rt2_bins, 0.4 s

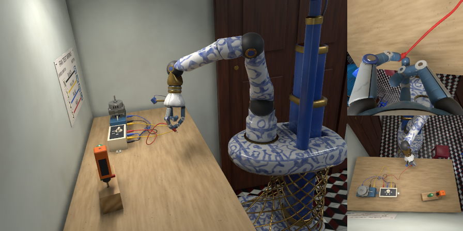R 481 36 144, 16 28 -95, -63 -71 -32, 11, tips 0 -19 139, -18 -10 95, 1 1 141. Base. Camera 607 1127 664, -11 -91 -39, -98 16 -10

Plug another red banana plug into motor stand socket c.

0 129 91 134 84 103 208 233 128 128 128 128 128 128 128 128 128 128 128 128
